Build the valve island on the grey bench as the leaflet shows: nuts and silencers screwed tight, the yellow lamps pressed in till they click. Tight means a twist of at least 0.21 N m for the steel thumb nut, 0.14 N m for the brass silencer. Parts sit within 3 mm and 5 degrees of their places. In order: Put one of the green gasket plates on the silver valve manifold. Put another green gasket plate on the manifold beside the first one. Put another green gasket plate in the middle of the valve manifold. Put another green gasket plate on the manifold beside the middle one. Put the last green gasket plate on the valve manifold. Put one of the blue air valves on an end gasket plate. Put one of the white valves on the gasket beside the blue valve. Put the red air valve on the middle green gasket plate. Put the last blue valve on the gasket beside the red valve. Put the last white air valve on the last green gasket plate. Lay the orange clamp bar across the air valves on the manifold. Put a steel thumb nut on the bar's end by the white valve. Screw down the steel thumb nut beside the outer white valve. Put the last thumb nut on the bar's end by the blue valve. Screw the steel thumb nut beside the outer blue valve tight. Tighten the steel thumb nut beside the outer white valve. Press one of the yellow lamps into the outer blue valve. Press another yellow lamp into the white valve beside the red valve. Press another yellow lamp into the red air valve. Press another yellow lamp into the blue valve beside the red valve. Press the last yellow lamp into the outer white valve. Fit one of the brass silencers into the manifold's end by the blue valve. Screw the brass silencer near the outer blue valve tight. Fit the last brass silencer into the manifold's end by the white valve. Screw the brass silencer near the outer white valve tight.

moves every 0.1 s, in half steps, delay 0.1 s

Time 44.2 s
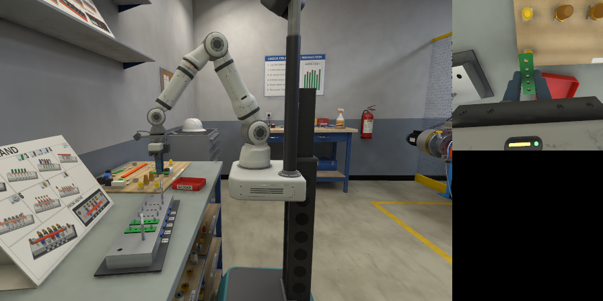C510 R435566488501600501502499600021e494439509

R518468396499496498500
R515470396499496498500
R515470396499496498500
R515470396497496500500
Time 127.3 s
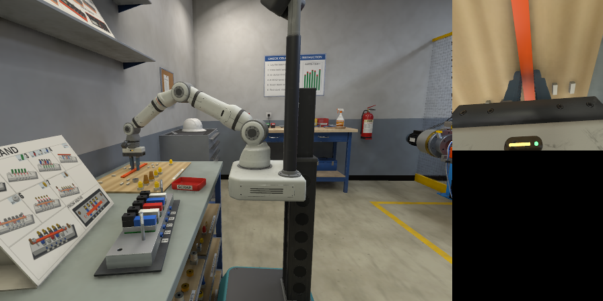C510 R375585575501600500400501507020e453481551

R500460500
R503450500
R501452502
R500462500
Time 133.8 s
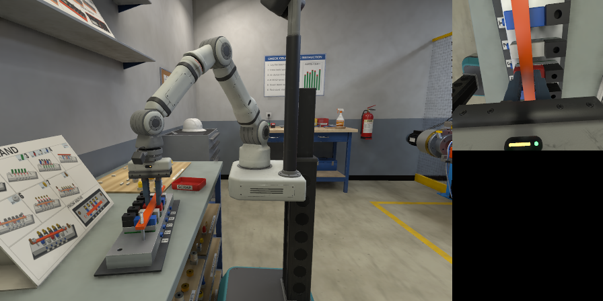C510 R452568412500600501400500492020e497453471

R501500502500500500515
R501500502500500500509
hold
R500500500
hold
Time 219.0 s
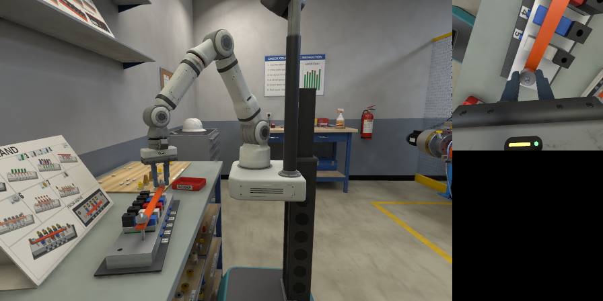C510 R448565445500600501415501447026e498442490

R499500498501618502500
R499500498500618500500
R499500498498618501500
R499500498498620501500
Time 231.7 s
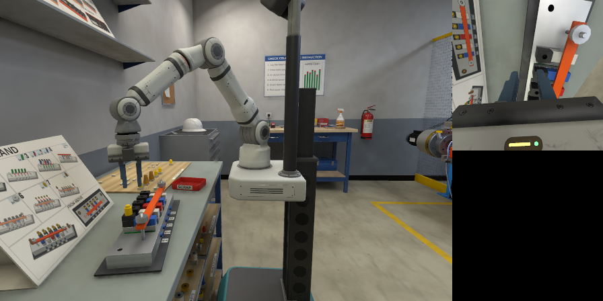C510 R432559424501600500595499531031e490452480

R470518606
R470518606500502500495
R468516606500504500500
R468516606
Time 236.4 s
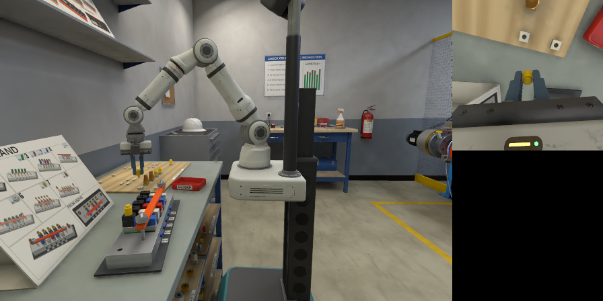C510 R416564477500600501597500526017e483446505

R535484400499496498500
R532484400500496500500
R532486400
R532486400499496498500
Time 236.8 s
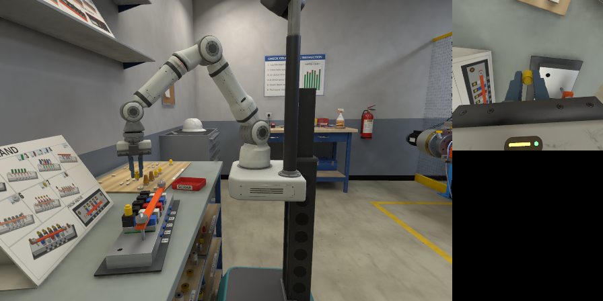C510 R424561455500600501596500528017e487446495

R532484400
R532484400500496500500
R534484399
R534484399497498500500
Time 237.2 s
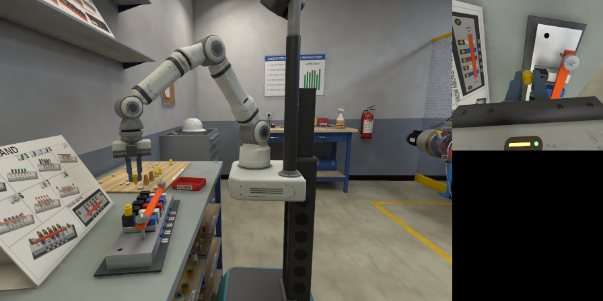C510 R431558433500600502595499531017e490448486

R532484400497496500500
R532486403
R530492404500496500500
R528500414
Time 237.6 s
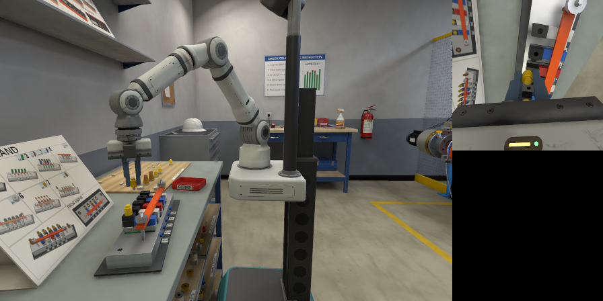C510 R438554412500600501595500533017e493452476

R520512440
R509520468
R504516489
hold
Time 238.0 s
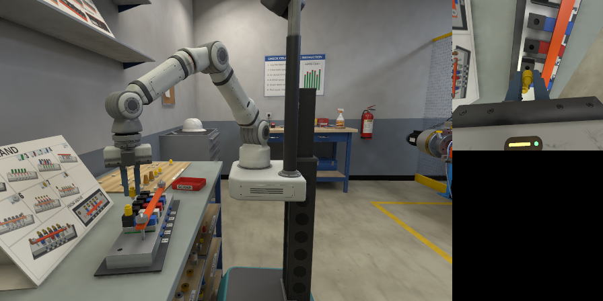C510 R442557401500600501594500534017e493458468

hold
hold
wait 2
R500512500
R499524498
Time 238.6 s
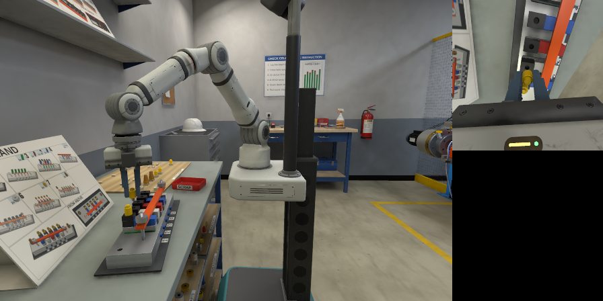C510 R442558401500600501594500534017e493458468

R497528500
R498522501
R500518500
R500518500
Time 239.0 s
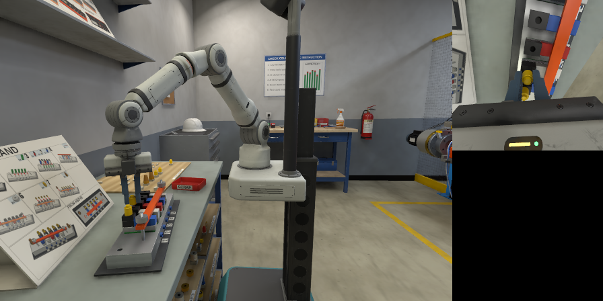C510 R442563401500600501594500534017e492460466

R500518500
R500516500
hold
hold
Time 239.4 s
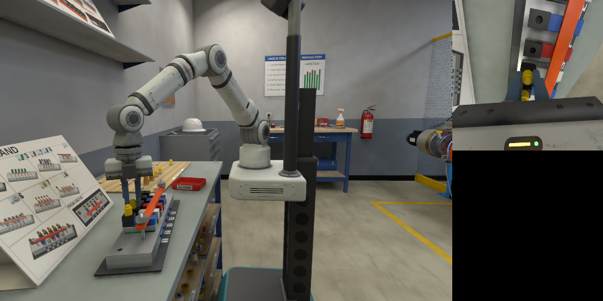C510 R442565401500600501594500534017e491461465

R500510500
R500504500
R500500500
R500496500
hold
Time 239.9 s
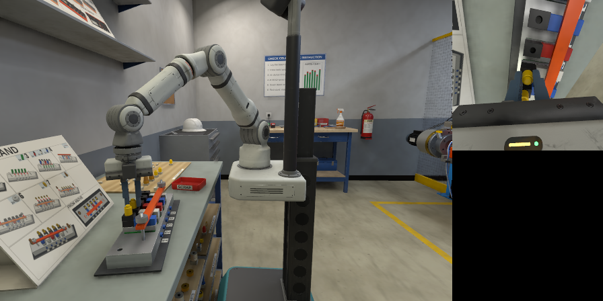C510 R442565401500600501594500534017e491461466

hold
hold
R500498500500500500515
R500498500500500500509
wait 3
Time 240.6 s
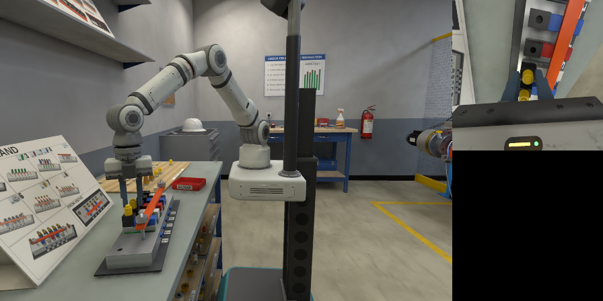C510 R442565401500600501594500534026e492460466

hold
R500498500
R501478502
R500456506500500500505
R495448528
R489456557
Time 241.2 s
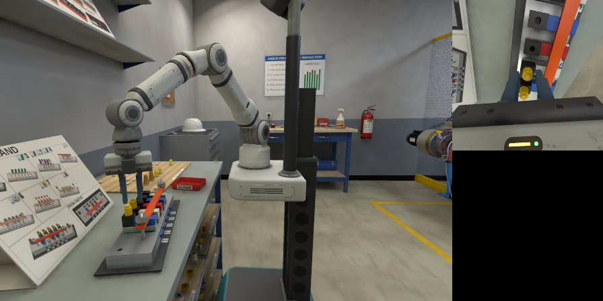C510 R442562401500600501594500534026e493459467

R484478585
R481500602500502500500
R480512608500504500500
R480512608
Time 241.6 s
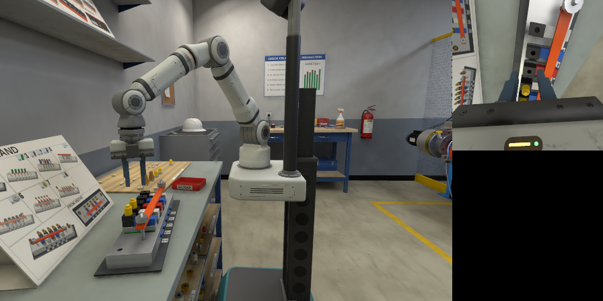C510 R439555418500600500594500533031e494450478

R480512608502502499500
R480514608502502499503
R480514608
R480512608501502502500
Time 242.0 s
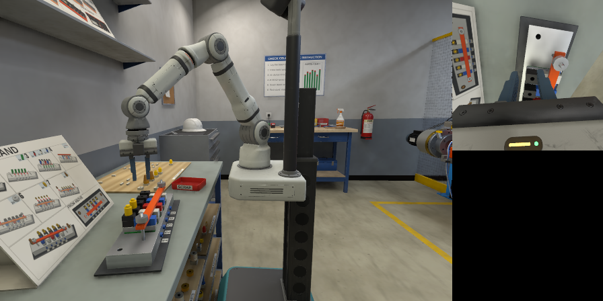C510 R434558441501600500595499531031e493445489

R480512608501504502494
R479514606
R479514606
R482512607500502500504
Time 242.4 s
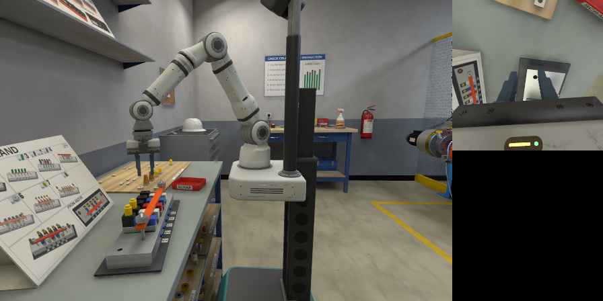C510 R429561464500600500596500530034e492442499

R482512607500504500500
R479512606
R479514606503502500500
R479514606503502500500
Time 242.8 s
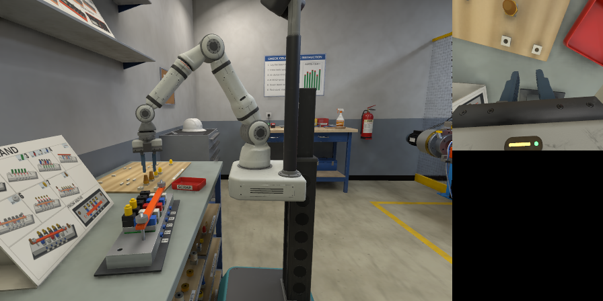C510 R425563485500600499596500528028e490441509

R480514608
R480514608500504500500
R479512606
R479512606503502500500
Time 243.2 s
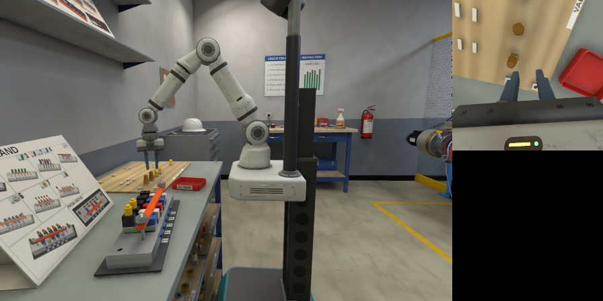C510 R420567511501600500597499526028e486442519

R481512602503502500500
R481512594
R485508571
R490506546
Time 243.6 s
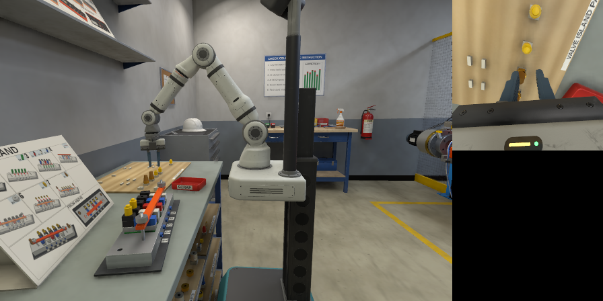C510 R416569530501600500597499525028e482445529

R496502522501502502500
hold
hold
hold
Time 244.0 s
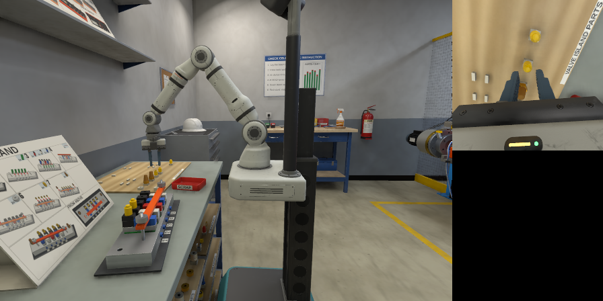C510 R414570539500600500597500524028e480446531

R500518500
R498538501
R498546501
R500540500
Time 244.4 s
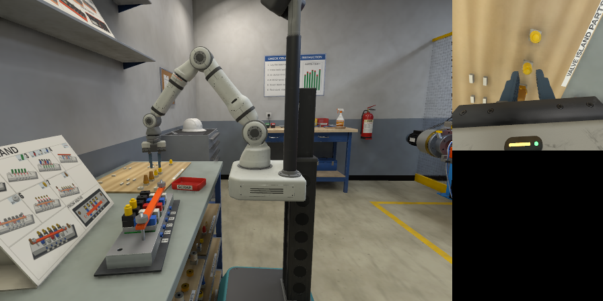C510 R414574539500600500597500524028e478447532

R502528499
R500518500
R500510500
hold
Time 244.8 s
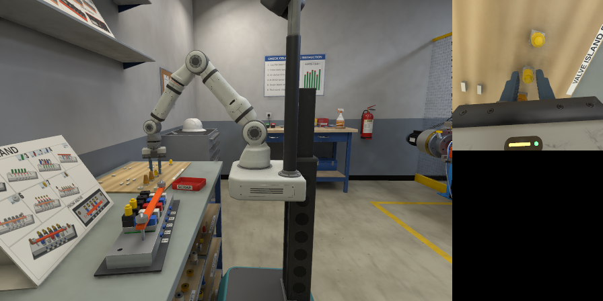C510 R414581539500600500597500524028e474451532

hold
R500498500500500500480
hold
R500500500
hold
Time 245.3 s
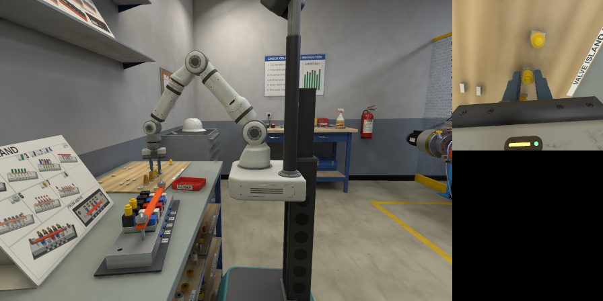C510 R414582539500600500597500524018e474451532

R500498500
R500490500
R500480500
R500470500
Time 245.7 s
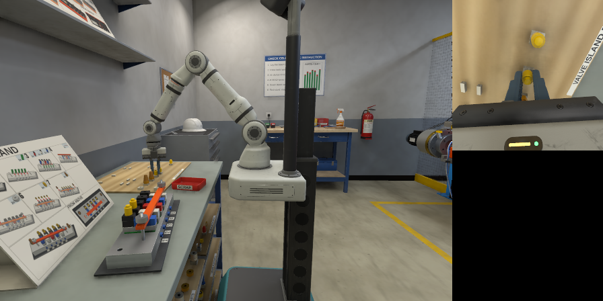C510 R414581539500600500597500524017e474450532

R500464500
R500466500
R503470500
R502482499
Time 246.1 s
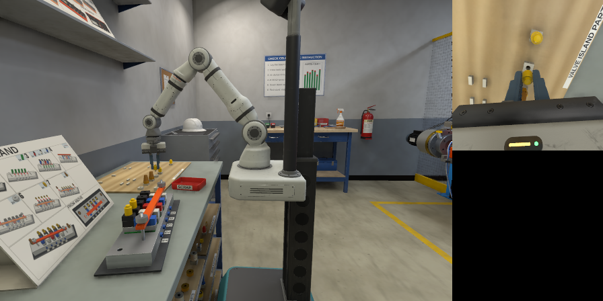C510 R414575539500600500597500524017e478447532

R500494500
hold
hold
R504482483
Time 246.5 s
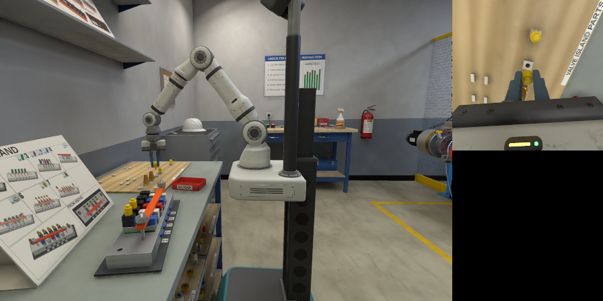C510 R414572539500600500597499524017e480446532

R508464461500498500500
R514464432
R520476411
R521486399500498500500
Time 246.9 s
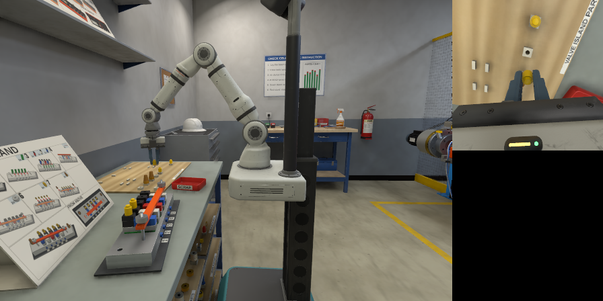C510 R416566531500600501597500525017e484443527

R522488395499496498500
R521488397
R521488397499498498500
R522488398500498500500
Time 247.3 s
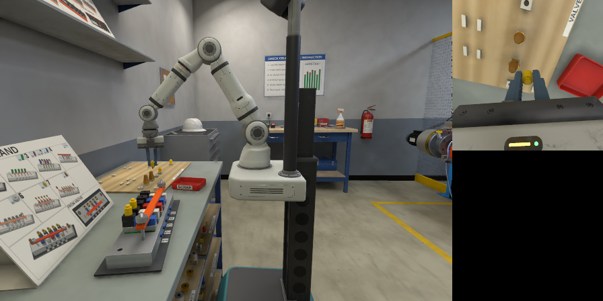C510 R420563509500600501596499526017e488441518

R522488398498498501500
R522488398497496500500
R519488398
R518488396500498500500
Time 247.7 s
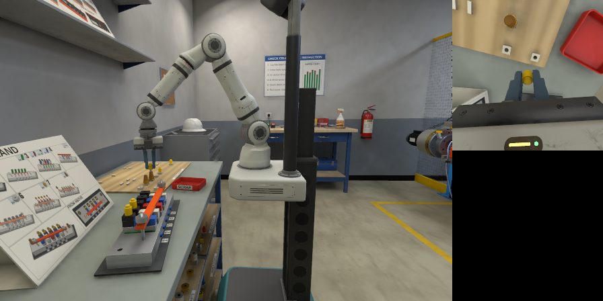C510 R425561487500600501596500528017e492440509

R521488397500498500500
R521488397
R521490397499496498500
R521490397
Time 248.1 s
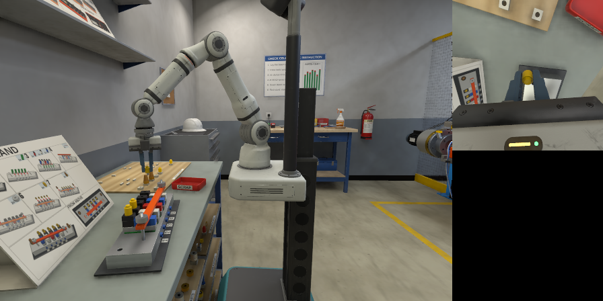C510 R430558464500600501596500529017e494441500

R521488397
R519488398498498501500
R519488398
R521488397497496500500
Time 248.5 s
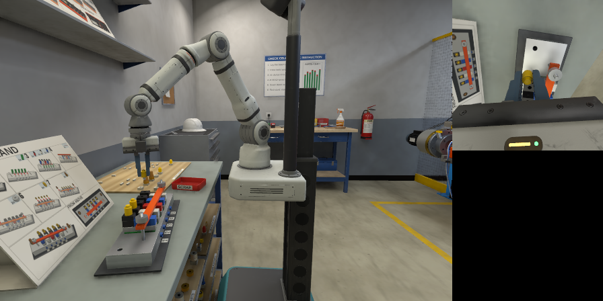C510 R435556442500600502595499531017e494444490

R522490398
R519496403499498498500
R516504412500498500500
R511516440
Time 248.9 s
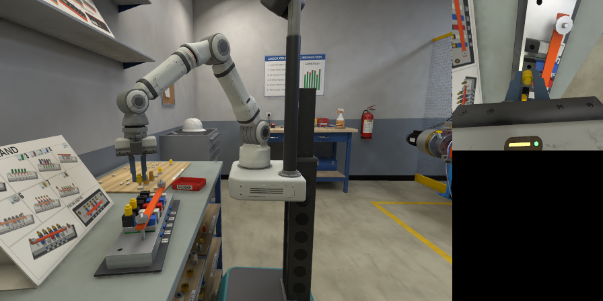C510 R439554420500600501594499533017e495449479

R506522468
R504514489
hold
hold
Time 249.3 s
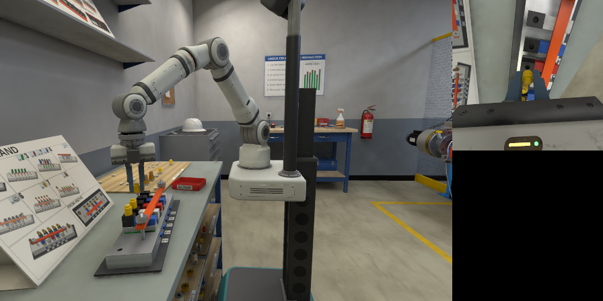C510 R441558411500600501594500534017e494453473

hold
hold
hold
R499512498
R497524500
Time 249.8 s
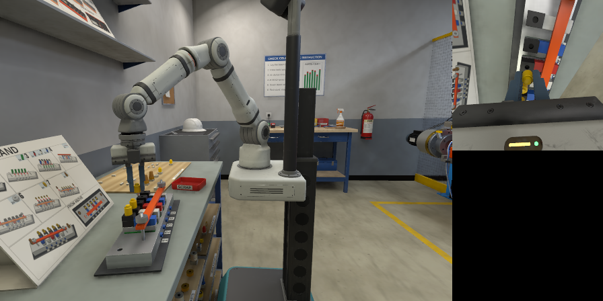C510 R441558411500600501594500534017e494453474

R497526500
R500522500
R500518500
R500518500
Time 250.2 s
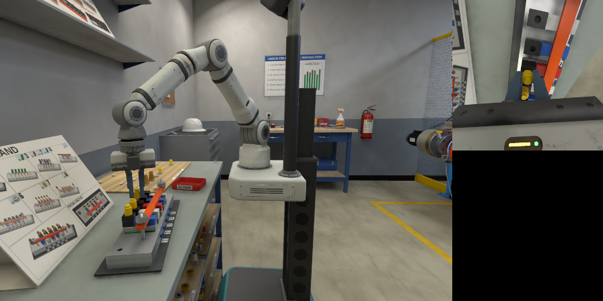C510 R441563411500600501594500534017e492455472

R500516500
R500514500
R500512500
R499512498
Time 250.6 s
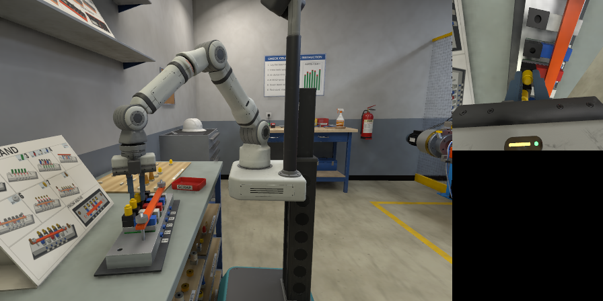C510 R441565411500600501594500534017e492456471

hold
hold
R500504500
R500496500
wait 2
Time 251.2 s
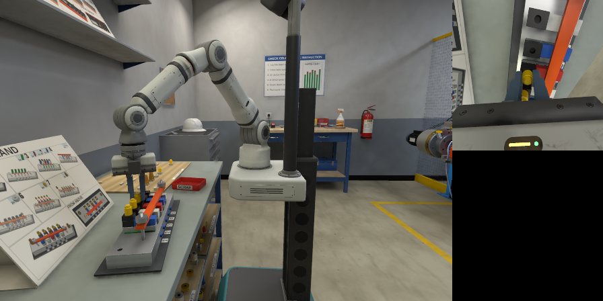C510 R441565411500600501594500534017e492456471

hold
R500498500500500500514
R500498500500500500509
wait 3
R500500500
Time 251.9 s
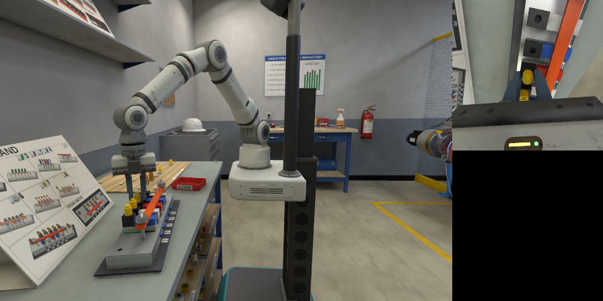C510 R441565411500600501594500534025e492456471

R500498500
R500478500
R500454506
R496448532
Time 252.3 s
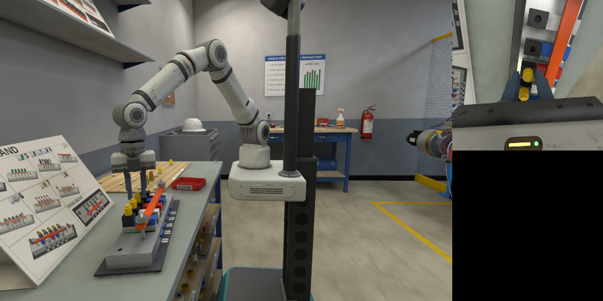C510 R441563411500600501594500534026e492455472

R490458562500500500505
R484480588499502498500
R482500604
R483512611500502500500
